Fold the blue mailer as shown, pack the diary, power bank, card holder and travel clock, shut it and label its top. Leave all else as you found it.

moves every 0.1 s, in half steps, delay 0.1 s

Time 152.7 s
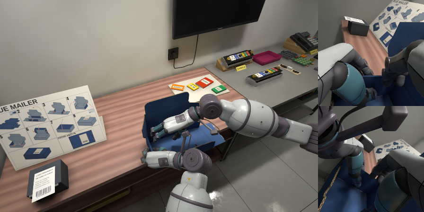C544 R498652354460591508411463475080t521508653i530608655m506608654e649633334 L483664346469567568593504538008t518457652i530429653m506428654e500664214

R488516496 Li500505498
R500512500
R500514500 Lt500491497i500506498
R500510500
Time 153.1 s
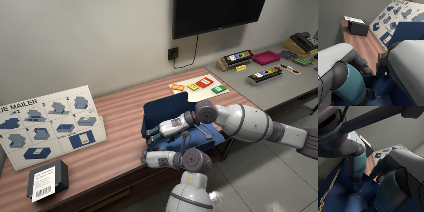C544 R495654353456590507412459474080t521508653i530608654m506608654e649634333 L483664346470567568593504538008t518457652i530428653m506428654e500664214

Rm499500500
hold
R498508501
hold
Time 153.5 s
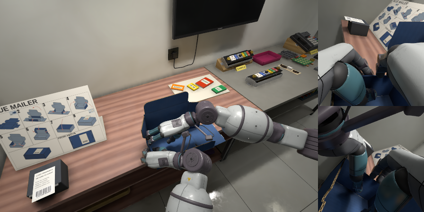C544 R495655353455589507413459474080t521508653i529609654m506608654e649635332 L483664346469567568593504538008t518457652i530428653m506428654e500664214

R500512500
R500518500i501498501m500501501 Lt499491497
R500524500
R500528500
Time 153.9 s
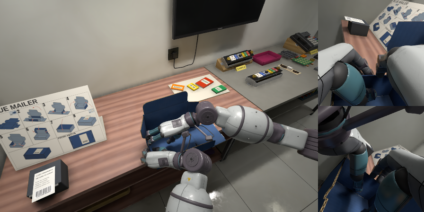C544 R495655353454589507413457474082t521508653i529612654m505609655e649635332 L483664346469567568592504538008t518456652i530427654m506428654e500664214

R500530500i502494501m500499500
R498534501i502491501 Lt499493498i500509497m501502499
R499536503i502488501
R501538502i502486501 Li500509498
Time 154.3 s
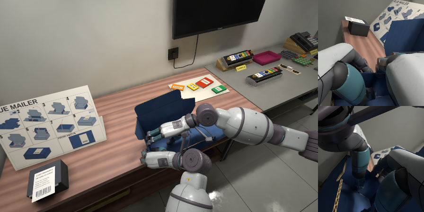C544 R495657353453588507414455475084t521508653i529617654m505608655e650636331 L482664345469567568592504538008t519455652i530425654m506427654e500664214

R501542502i502484501 L503502503i499510497
R498544501i502481501 Li499511496
R498546501t500498500i502479501
R496548501i502477501 Li500510497
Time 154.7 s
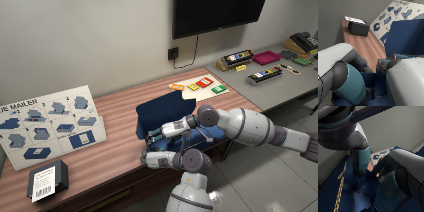C544 R495657353451587506415454475083t521509653i529618653m505608655e651636330 L483664345469566568592504538008t519455652i530426654m506427654e500664214

R496548501t501497500i503475501
Ri503473501
R496548501504500483500i503472501 Li499511496
Rt501496500i502470501
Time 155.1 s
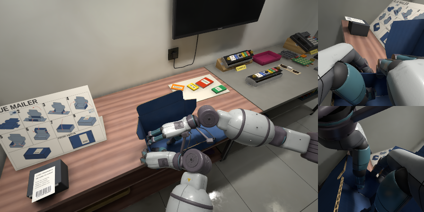C544 R495658353450586506416452475083t521509653i529617653m505608655e651637329 L483664345469566568592504538008t519455652i531426654m507427654e500664214

Ri502468500
Ri502467500 Li499510497
R501552502i502466500
R503554503i502465499
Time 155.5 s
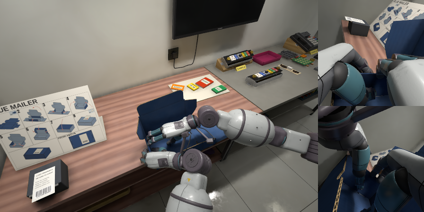C544 R495657353449586506416452475084t522508653i530616654m505608655e651637329 L483664345469566568592504538008t519455652i530426654m507427654e500664214

R506554504i502463499
R506554504t500496500i502461499
R506554504i501459498
R506554504i501457498 Li500509497
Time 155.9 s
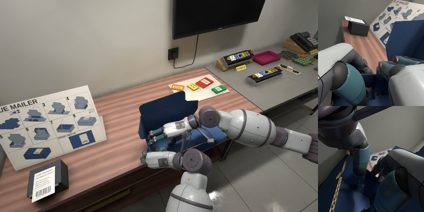C544 R496658354448585506417451476086t522506653i530618654m505608655e653637329 L483664345469566568592504538007t518455652i529428654m507428653e500664214

R503554503t499500500
Rt500501500i501456497
R501556502t500502500i501455496 Lt500493498
Rt500502500 Lm500502500
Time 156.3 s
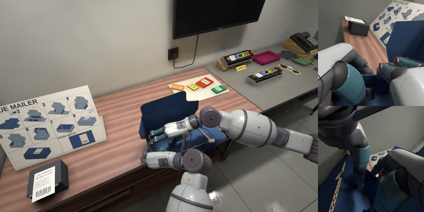C544 R497658354447585505417450476087t521505653i530618654m505608655e653637328 L483664345469566568592504538006t518455652i530429654m507428653e500664214

Rt500502500i501454496
Ri501454495 Li500508497
Ri501454495
hold
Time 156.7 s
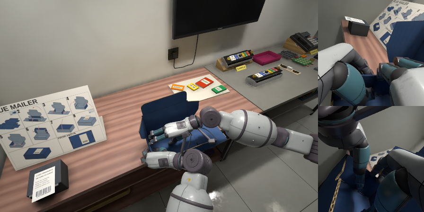C544 R497658354447585505417449476085t522507653i530616654m505608655e654637328 L483664345469567568592504538006t518455652i530429653m507429654e500664214

L500504504498500501500t500492498
R501560502i501455495 L501504504497500508500e491496504
R501562504 L501506504494500513500
R501564504 L501508502493500515500i499509497
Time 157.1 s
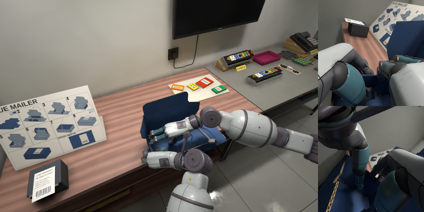C544 R497658354447584505417449476084t522507653i530616654m505608655e654637328 L483664345467566567592508538005t518455652i530429653m507429654e499664215

R501566502 L501508502494500513500
hold
hold
hold
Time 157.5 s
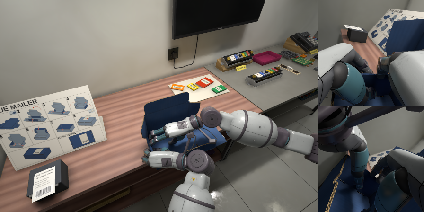C544 R497658354446584505418448476084t522507653i530616654m505608655e654637328 L484664345462565565591515538005t519455652i530429654m507429654e498663216

R494538500 L496506501499502498500
R491512499 L496506501500502494500
R487492499 L494504502502500493500
R493478498 L496504500502500493500
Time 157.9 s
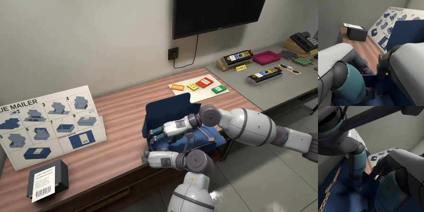C544 R495655354451587506415453476078t522507653i531603655m505608655e651636330 L483664345465566566592512537005t518456653i530430653m507430653e499664215

R507484502
R518498508i499483497
R510506505i499521503
R503512501i499533505 Li500507498m499502500
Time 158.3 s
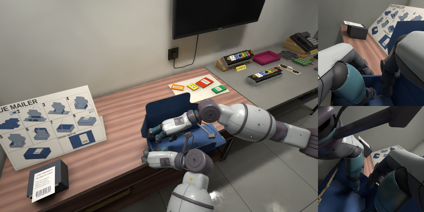C544 R498653354455589508413458474063t521508653i531574650m505608655e651634332 L483664346466566567592510537005t518456652i530430653m507430653e499664215

R500518500i499527503
R503520501i499516501
R503522501
R503522501
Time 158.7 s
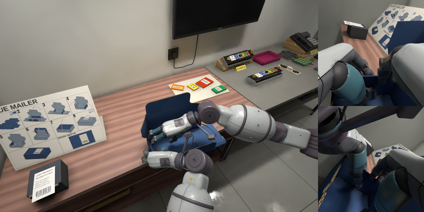C544 R498656355456590508412459474079t521508653i530607654m505608655e652634332 L483664345466566567592510537005t518456653i530430654m505430654e499664215

R504522500 L498506501
R504520500
hold
hold
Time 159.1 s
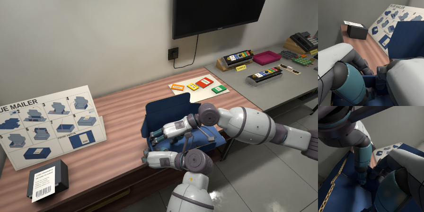C544 R499660355456590508412459474080t521508653i529608654m505608655e652635331 L483664345466566567592510537005t518456653i530431654m505431654e499664215

hold
R503486503499500498500t500498500i500503500m500503499
R508470503500500496500t500499500i500501500m500501499
R508462505502500495500t500496500i500504500m500504500
